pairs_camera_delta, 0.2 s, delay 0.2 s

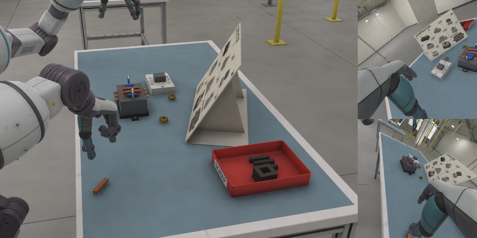R -201 66 1072, 2 87 49, 50 -43 75, 42, tips 21 15 153, 21 101 155, 9 54 93. L -245 -423 1656, 0 87 49, -99 -7 13, 119, tips 21 14 152, 30 -130 154, 6 -130 154. Base. Camera 676, 0 -87 -49

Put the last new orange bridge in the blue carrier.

R: position x=-4 y=+50 z=-50 rotation rx=-0.4 ry=-7.0 rz=-3.7 thumb thumb_x=+0 thumb_y=-1 thumb_z=+0 index index_x=+0 index_y=+0 index_z=+0 middle middle_x=+0 middle_y=+0 middle_z=-1 | L: position x=+0 y=+0 z=+0 rotation rx=+0.1 ry=+0.0 rz=+0.1 | base forward=+0 left=+0 turn_left=+0.0
